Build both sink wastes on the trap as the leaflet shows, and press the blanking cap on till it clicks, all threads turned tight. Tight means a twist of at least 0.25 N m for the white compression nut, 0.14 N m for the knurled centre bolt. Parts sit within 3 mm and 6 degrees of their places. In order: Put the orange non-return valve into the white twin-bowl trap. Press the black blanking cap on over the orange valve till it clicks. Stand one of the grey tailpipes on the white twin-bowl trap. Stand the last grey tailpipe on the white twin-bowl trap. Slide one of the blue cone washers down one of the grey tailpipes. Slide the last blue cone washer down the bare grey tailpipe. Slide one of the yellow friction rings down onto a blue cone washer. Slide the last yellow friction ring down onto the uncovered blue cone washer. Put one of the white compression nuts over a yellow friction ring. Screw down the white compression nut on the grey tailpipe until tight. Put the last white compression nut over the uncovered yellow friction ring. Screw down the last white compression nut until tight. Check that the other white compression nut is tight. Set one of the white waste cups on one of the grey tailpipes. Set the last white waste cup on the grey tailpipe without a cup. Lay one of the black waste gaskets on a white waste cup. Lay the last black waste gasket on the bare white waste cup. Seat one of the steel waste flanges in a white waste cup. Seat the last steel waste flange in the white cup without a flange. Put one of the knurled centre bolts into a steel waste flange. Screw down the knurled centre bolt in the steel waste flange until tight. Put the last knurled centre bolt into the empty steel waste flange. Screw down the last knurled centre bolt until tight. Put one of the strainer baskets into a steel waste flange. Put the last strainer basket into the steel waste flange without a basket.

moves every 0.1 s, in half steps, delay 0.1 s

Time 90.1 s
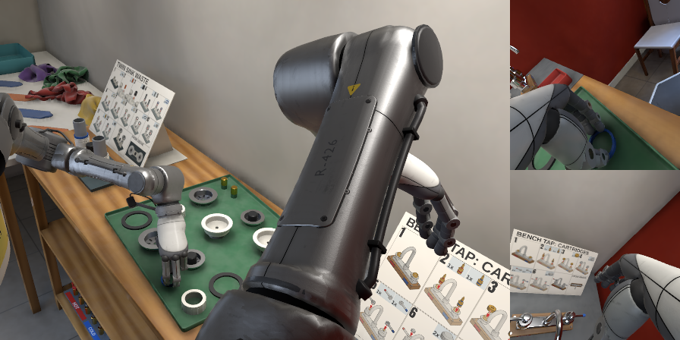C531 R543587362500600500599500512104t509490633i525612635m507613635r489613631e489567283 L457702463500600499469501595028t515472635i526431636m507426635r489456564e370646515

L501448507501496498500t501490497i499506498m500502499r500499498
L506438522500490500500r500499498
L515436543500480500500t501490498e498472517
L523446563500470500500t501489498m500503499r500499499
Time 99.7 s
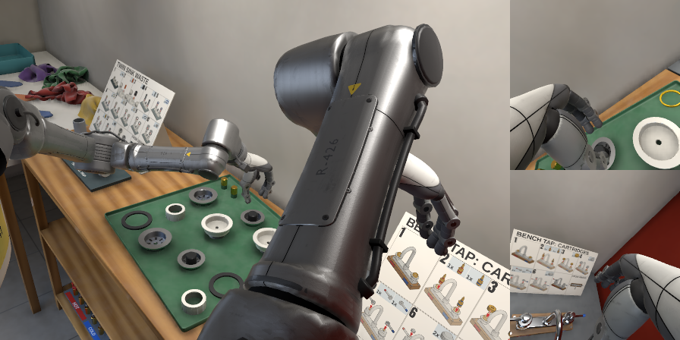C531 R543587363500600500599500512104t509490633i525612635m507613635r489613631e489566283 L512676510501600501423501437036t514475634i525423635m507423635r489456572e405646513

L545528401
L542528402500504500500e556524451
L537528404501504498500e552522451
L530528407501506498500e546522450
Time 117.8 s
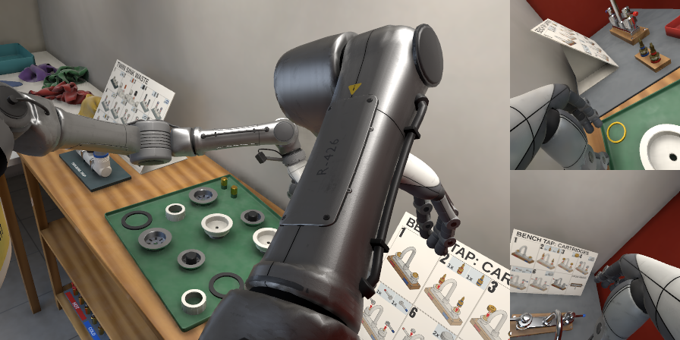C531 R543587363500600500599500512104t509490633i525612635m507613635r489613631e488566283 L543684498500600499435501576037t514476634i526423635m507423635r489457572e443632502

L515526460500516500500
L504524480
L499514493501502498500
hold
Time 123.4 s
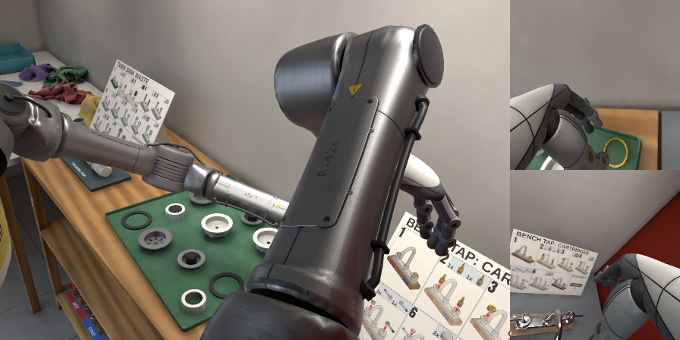C531 R543587362500600500599500512104t509490633i525612635m507613635r489613631e488566283 L548691490500600500486500401037t514476634i525423635m507423635r489457572e455638484

L498498499502464501500
L497496501502464501500
L497496501500464500500
L496498500500468500500
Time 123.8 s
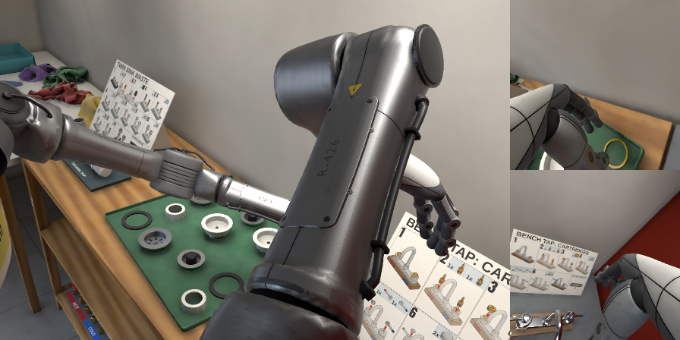C531 R543587362500600500599500512104t509490633i525612635m507613635r489613631e488566283 L548691490500600501513501401037t514476634i525423635m507423635r489457572e461636476

L496498498500472500500
L496496498502474501500
L496496500502476501500
hold
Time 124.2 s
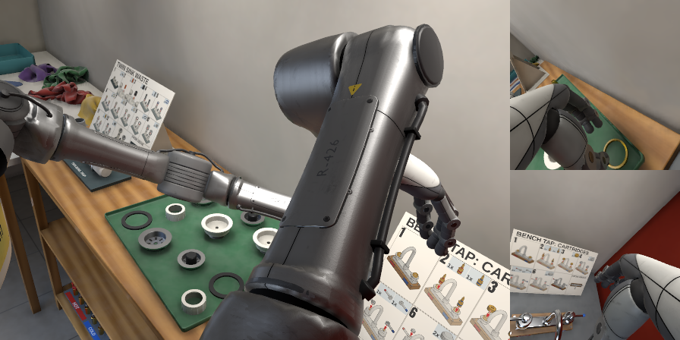C531 R543587362500600500599500512104t509490633i525612635m507613635r489613631e488566283 L548691490499600501533501406037t514476634i525423635m507423635r489457572e467633468

L496498500501496498500
hold
L496498500500500500500
hold
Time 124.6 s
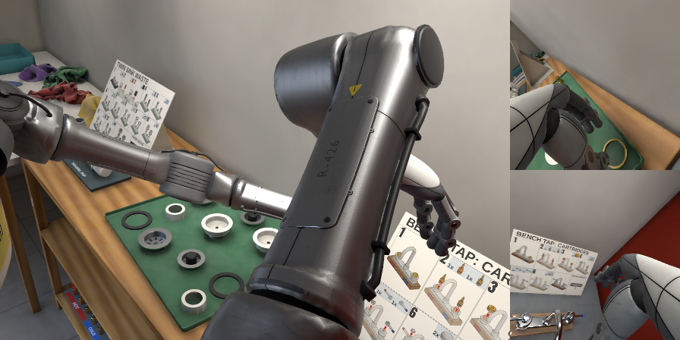C531 R543587362500600500599500512104t509490633i525612635m507613635r489613631e488566283 L548691490500600501537501407037t514476634i525423635m507423635r489457572e468632465

hold
hold
L496502500
L496506500
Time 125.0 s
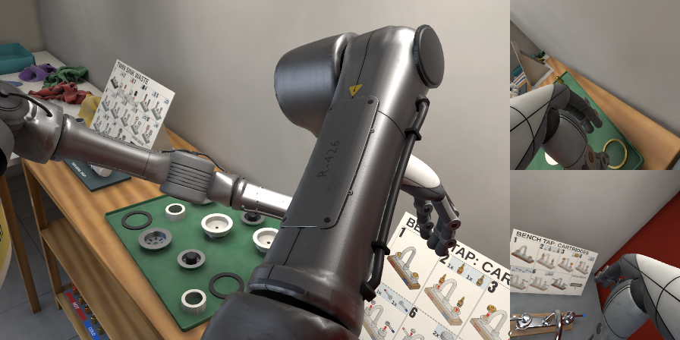C531 R543587362500600500599500512104t509490633i525612635m507613635r489613631e488566283 L548691490500600501537501407037t514476634i525423635m507423635r489457572e469631465

L496508500
L496508500
L496508500
L496508500
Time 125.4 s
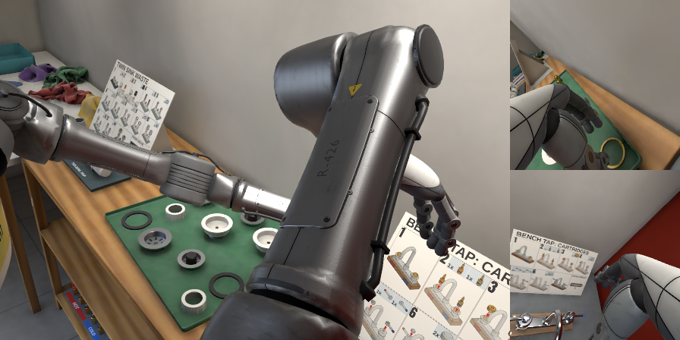C531 R543587362500600500599500512104t509490633i525612635m507613635r489613631e488566283 L548693490500600501537501407037t514476634i525423635m507423635r489457572e469632463

L496510500
L496510500
L496510500
L495508497
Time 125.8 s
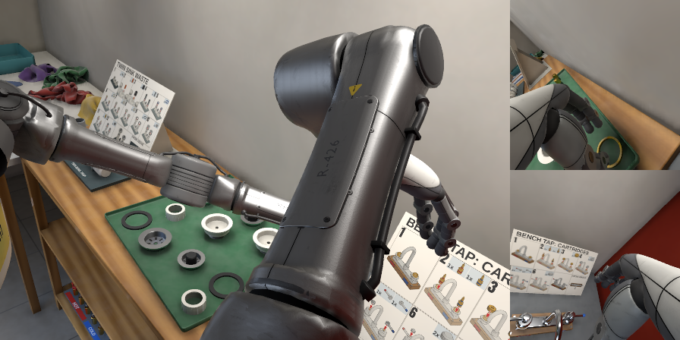C531 R543587362500600500599500512104t509490633i525612635m507613635r489613631e488566283 L549696491500600501537501407037t514476634i525423635m507423635r489457572e470631461

L494508499
L494508499
L494508499
L494508499
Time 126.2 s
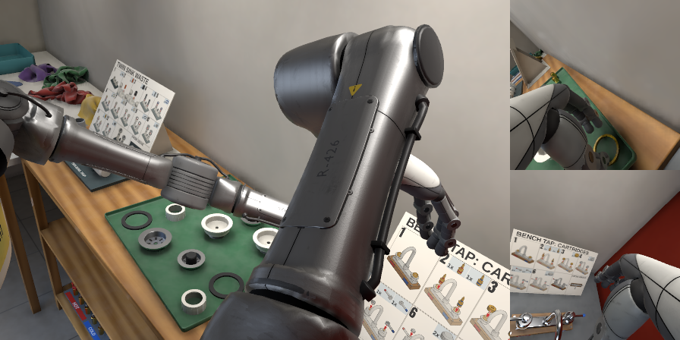C531 R543587362500600500599500512104t509490633i525612635m507613635r489613631e488566283 L549698491499600501537501407037t514476634i525423635m507423635r489457572e470631459

L494508499
L492508498
L491508500
L491508500e511490476
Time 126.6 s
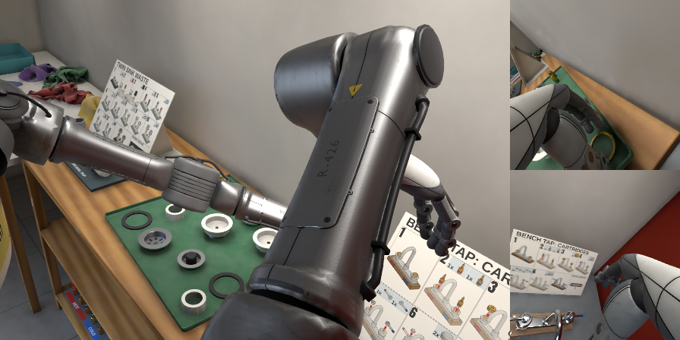C531 R543587362500600500599500512104t509490633i525612635m507613635r489613631e488566283 L549701490500600501537501407037t514476634i525423635m507423635r489457572e472630456

L491506500e511488472
L491502500e510490474
L492498498e507492479
L489496499e504496489
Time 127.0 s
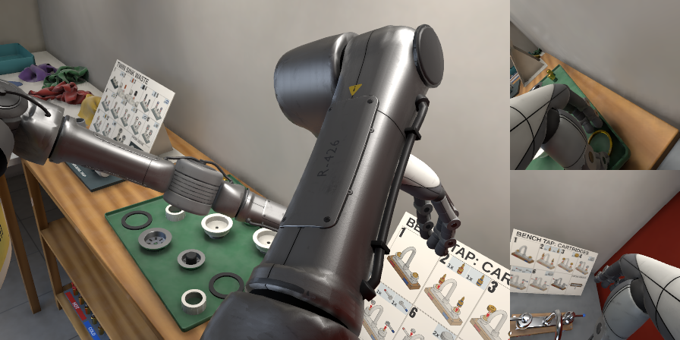C531 R543587362500600500599500512104t509490633i525612635m507613635r489613631e488566283 L549703491499600501537501407037t514476634i525423635m507423635r489457572e473629452

hold
hold
hold
hold
L489500499
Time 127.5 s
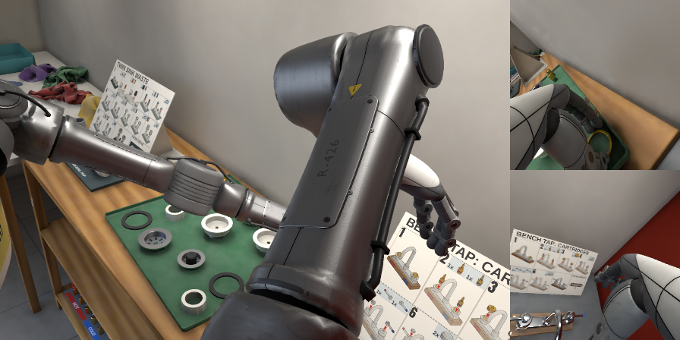C531 R543587362500600500599500512104t509490633i525612635m507613635r489613631e488566283 L549703491500600501537501407037t514476634i526423635m507423635r489457572e473629451

L489502499
L489500499
hold
hold
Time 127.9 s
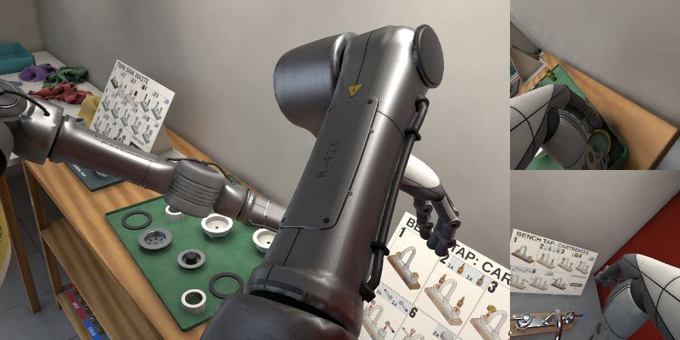C531 R543587362500600500599500512104t509490633i525612635m507613635r489613631e488566283 L550704491500600501537501407037t514475634i525423635m507422635r489457572e474628449

Lm500501500
Lt500497500i500503500m500503500
Lt501496500i500505500m500505500
Li500505500m500499500
Li500505500m500499500
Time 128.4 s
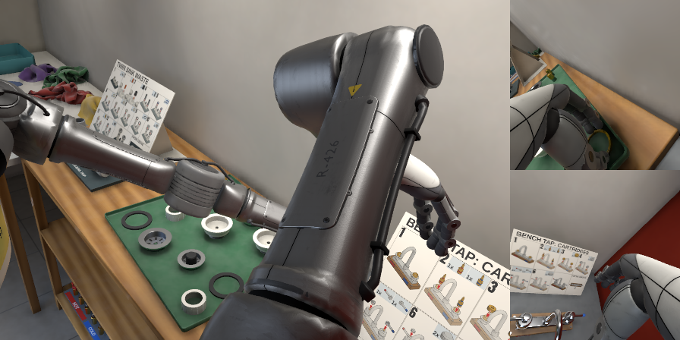C531 R543587362500600500599500512104t509490633i525612635m507613635r489613631e488566283 L550704491500600501537501407033t515474634i526427635m507424636r489457572e474627449

Lt501496500i500505500
Li500500499
Li500499500
Lt501496500
Lt501496500
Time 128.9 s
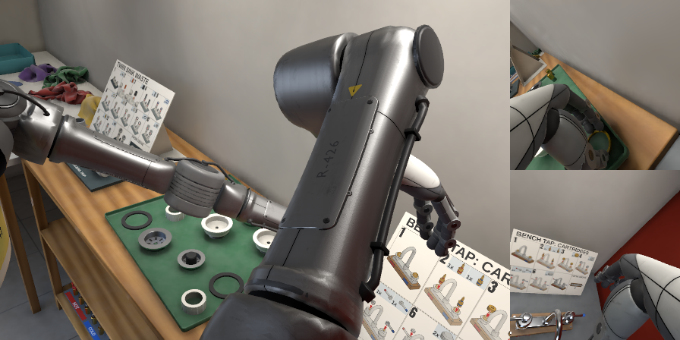C531 R543587362500600500599500512104t509490633i525612635m507613635r489613631e488566283 L550704490500600501537501407030t515472634i526428636m507422636r489457572e474627449

Lt501496500
Lt501495500
Lt500497499i500503499m500502499
Lt500493498i499505499m500504499r500500497
Lt500492498m500505499
Lt501491498i499504499r500500497
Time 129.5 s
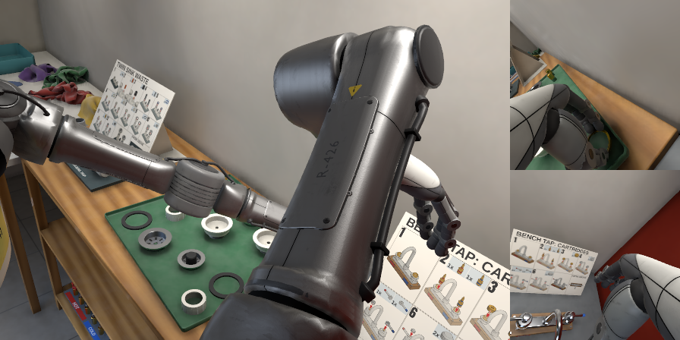C531 R543587362500600500599500512104t509490633i525612635m507613635r489613631e488566283 L550704491500600501537501407028t515471634i526430635m507423635r489457570e474627449

Lt501490498m500505499r500500497
Lt501490498r500500497
Lt501490498r500500497
Lt501490498r500499497
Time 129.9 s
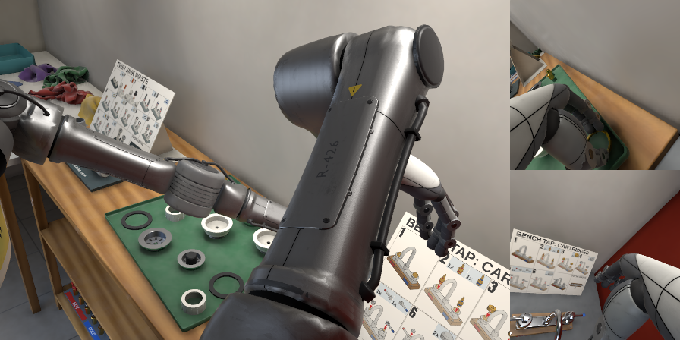C531 R543587362500600500599500512104t509490633i525612635m507613635r489613631e488566283 L550704491500600501537501407028t515471634i525430635m507423635r489457566e474627449

L491496500500500500500
Lt501490498r500499497
L488496500
hold
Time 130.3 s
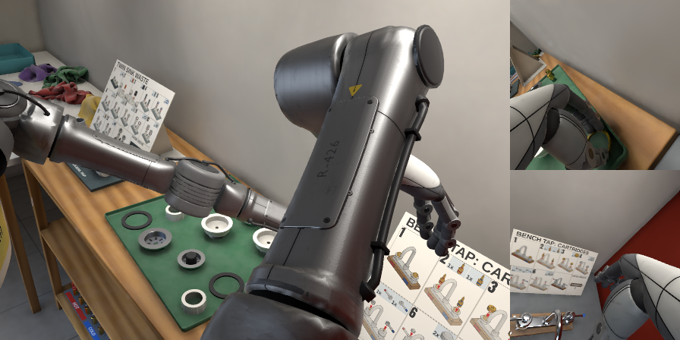C531 R543587362500600500599500512104t509490633i525612635m507613635r489613631e488566283 L550703491500600501537501407028t515470634i525430635m507423636r489455563e474627449

Lt501490497r500499498
Lt500493498i500502499m500504498r500499500
Lt500500499i500496500m500501499r500501505
Lt499507500i500491500m500498500r500503507
Lt499508500i500490500m500497500r500503508
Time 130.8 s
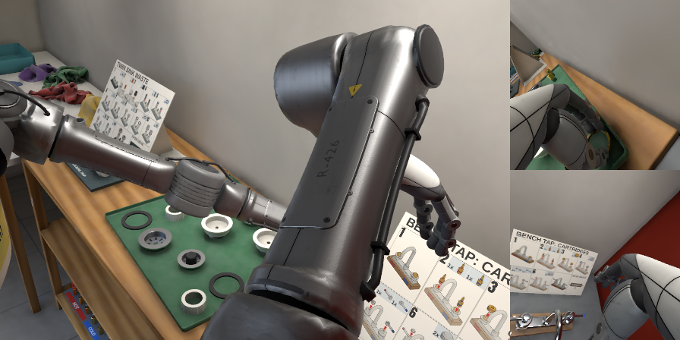C531 R543587362500600500599500512104t509490633i525612635m507613635r489613631e488566283 L550704491500600501537501407029t515471634i526429635m507422635r489456564e474627449

Lt498509500i500493500r500500506
Lt499507500
Lt499506500
Lt500502500
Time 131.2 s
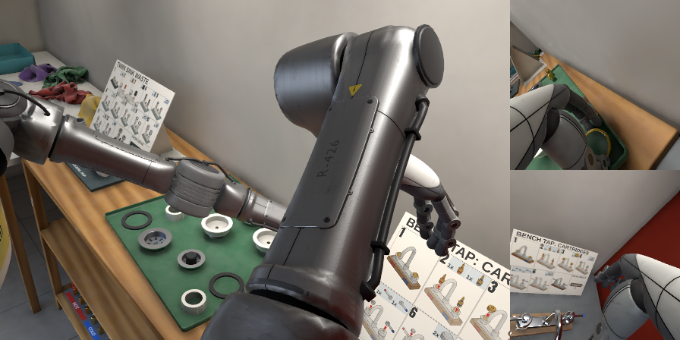C531 R543587362500600500599500512104t509490633i525612635m507613635r489613631e488566283 L550704491500600501537501407044t514480634i525420635m507420635r489457571e474627449

L489494499t500500501
Lt500498500m500501500
Lt500493499i500502500m499503499r500500498
Lt500499500i500499500m499500500r500500499
Li500500501m500499500
Lr500500501
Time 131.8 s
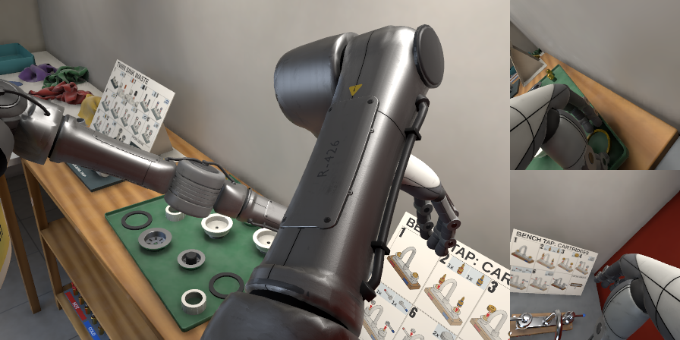C531 R543587362500600500599500512104t509490633i525612635m507613635r489613631e488566283 L550704491500600501537501407042t514478634i525420635m506420635r489456570e474627449

L489492499t500499500i500502500m500502500
L489486499t500498500m500501500
L489482496t501490498i500505499m500504499r500500499e498504492
L486470497t501482496i499508498m500507498r500500497e490520506
L484462500t500501500i500499500m500499500r500500499e483528523
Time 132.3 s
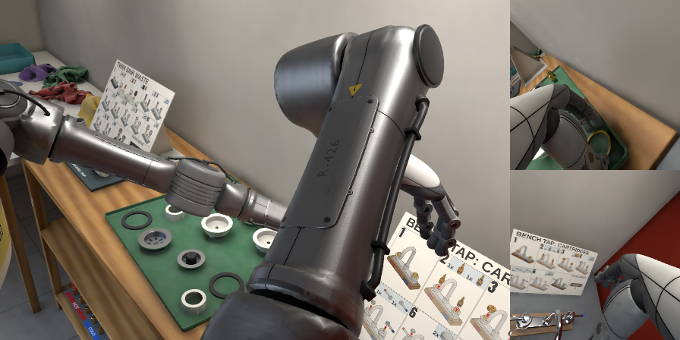C531 R543587362500600500599500512104t509490633i525612635m507613635r489613631e488566283 L550702490500600501537501407037t514476634i525422635m507422635r489456571e474627448

L486456504t499506502i500498501m500499502r500500501e487520525
L488460500e495508518
L491468500m500500501e501498507
L495476497t500501500e507490499
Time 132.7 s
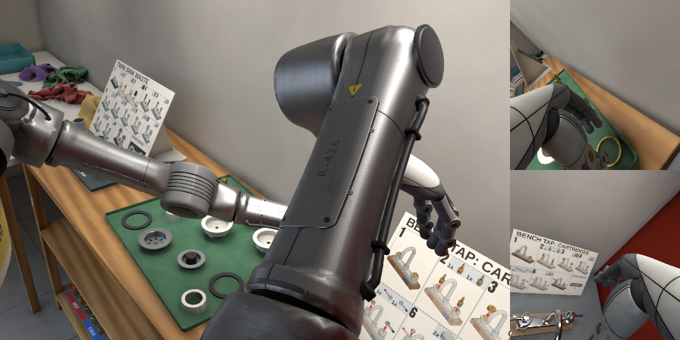C531 R543587362500600500599500512104t509490633i525612635m507613635r489613631e488566283 L549694491500600501537501407036t514475634i525423635m507423636r489456571e470633455

Le507488495
hold
hold
hold
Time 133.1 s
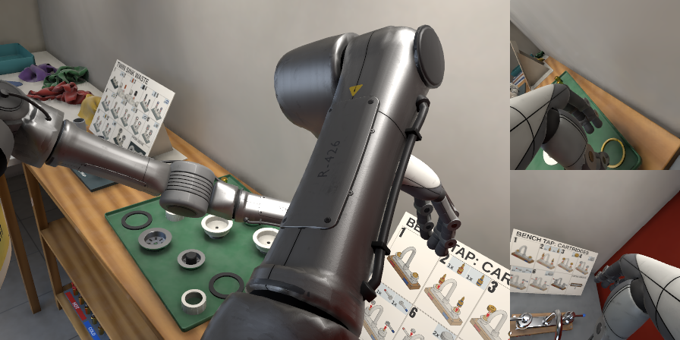C531 R543587362500600500599500512104t509490633i525612635m507613635r489613631e488566283 L549692490500600501537501407037t514476634i525423636m507423636r489456571e470634456

hold
L493496501
L492496502
hold
hold
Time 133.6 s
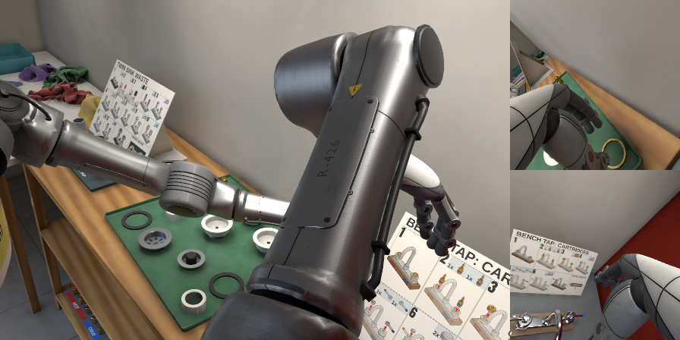C531 R543587362500600500599500512104t509490633i525612635m507613635r489613631e488566283 L548691491500600501537501407037t514476634i525423636m507423636r489456571e469634457

L494498499
hold
hold
Le510488503
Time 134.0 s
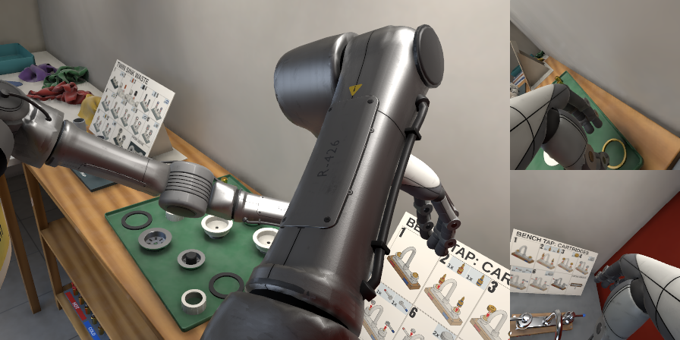C531 R543587362500600500599500512104t509490633i525612635m507613635r489613631e488566283 L548691491500600501537501407037t514476634i525423636m507423636r489456571e469634457

Le507486513
Le506482519
Le506480519
Le507482513
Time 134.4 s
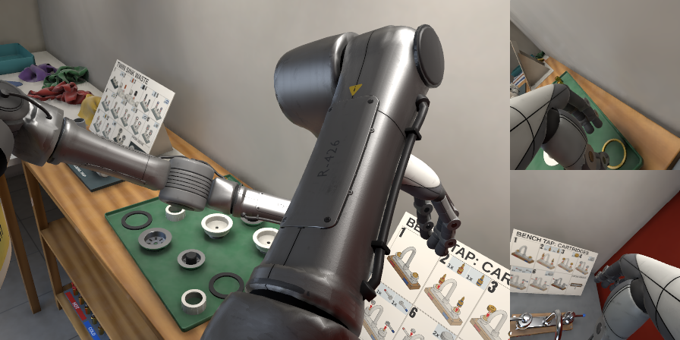C531 R543587362500600500599500512104t509490633i525612635m507613635r489613631e488566283 L548692491500600502537502407037t514476634i525423636m507423636r489456571e469633460

hold
hold
hold
L496486500
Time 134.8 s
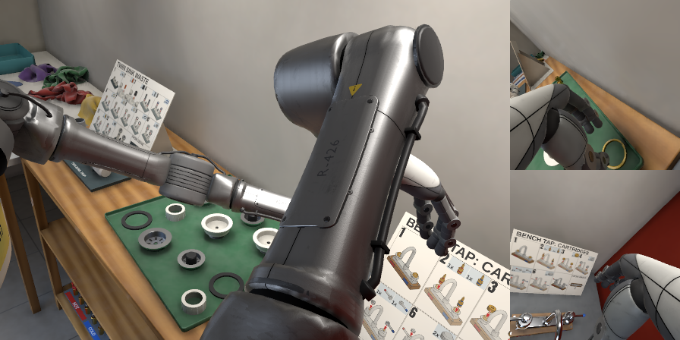C531 R543587362500600500599500512104t509490633i525612635m507613635r489613631e488566283 L548691491500600501537501407037t514476634i525423636m507423636r489456571e469632464

L496478500
L496490500497498501500
L496506500
L496508498
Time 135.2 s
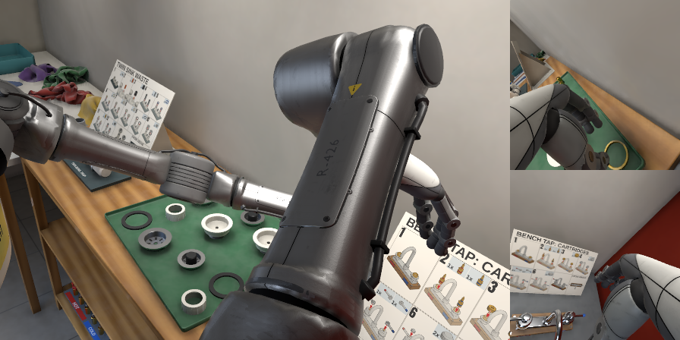C531 R543587362500600500599500512104t509490633i525612635m507613635r489613631e488566283 L548690491499600500538500407037t514476634i525423636m507423636r489456571e469631464

hold
L494498499
hold
hold
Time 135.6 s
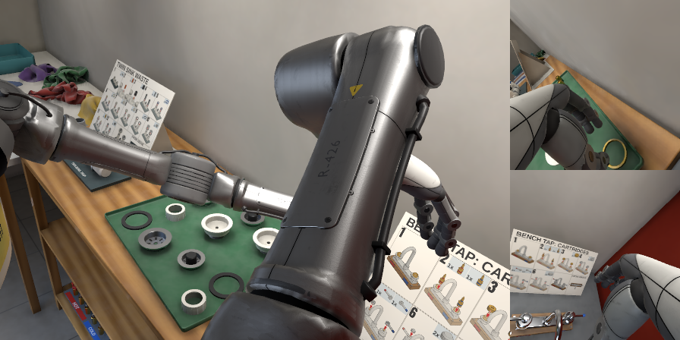C531 R543587362500600500599500512104t509490633i525612635m507613635r489613631e488566283 L548691491499600500538500407037t514476634i525423636m507423636r489456571e469631463

L496508500
L497520501
L496534500
L496540498
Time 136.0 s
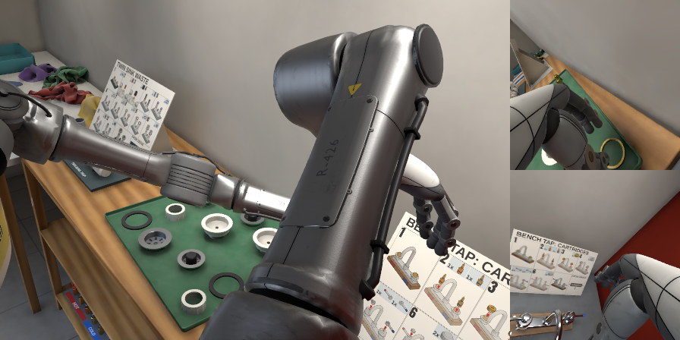C531 R543587362500600500599500512104t509490633i525612635m507613635r489613631e488566283 L549694491499600500538500407037t514476634i525423636m507423636r489456571e470631462

L494538499
L494530499e515484451
L492522498e515484460
L491512500e513484464
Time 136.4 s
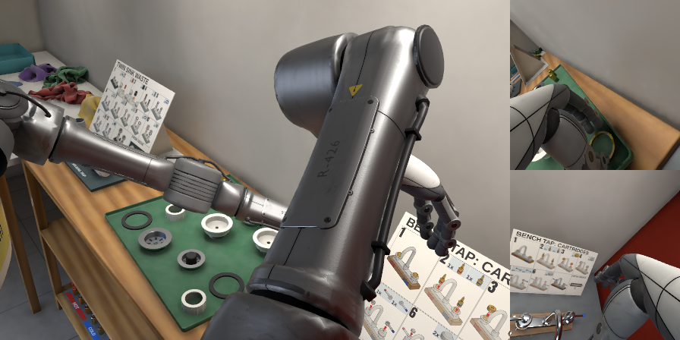C531 R543587362500600500599500512104t509490633i525612635m507613635r489613631e488566283 L549703491499600500538500407037t514476634i525423636m507423636r489456571e472629454

L491500500501500498500
L489498499
hold
hold
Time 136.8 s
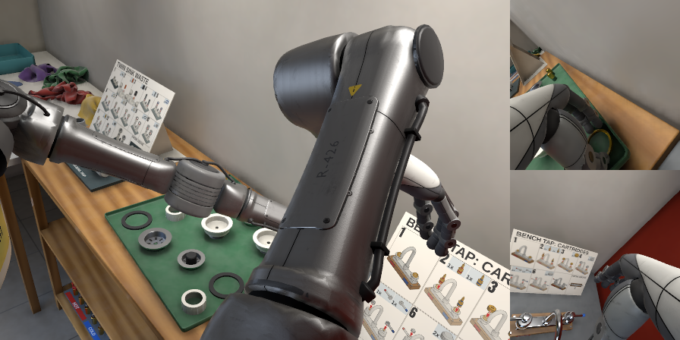C531 R543587362500600500599500512104t509490633i525612635m507613635r489613631e488566283 L549704491500600500538500407037t514476634i525423636m507423636r489456571e474627449

Lt500498500i500502500m500501500
Lt501495500i500505500
Li500505500
Lt501495500i500506500
Lt501495500i500501500
